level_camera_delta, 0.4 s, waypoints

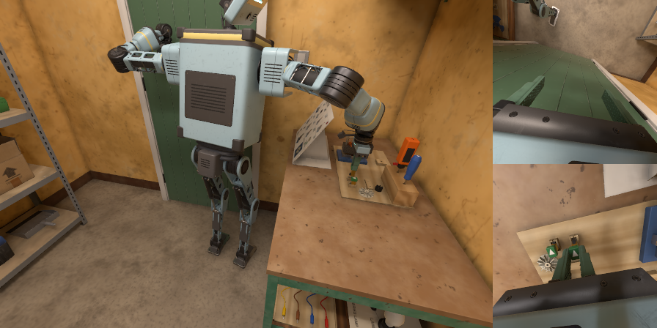R 483 520 845, 0 100 0, 24 0 97, 17. L -463 234 1483, 0 100 1, -98 0 19, 110. Base. Camera 602, 1 52 85, 100 -1 0

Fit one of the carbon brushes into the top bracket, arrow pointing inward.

R516451538500538500483 L500500500500501499500 B500500500
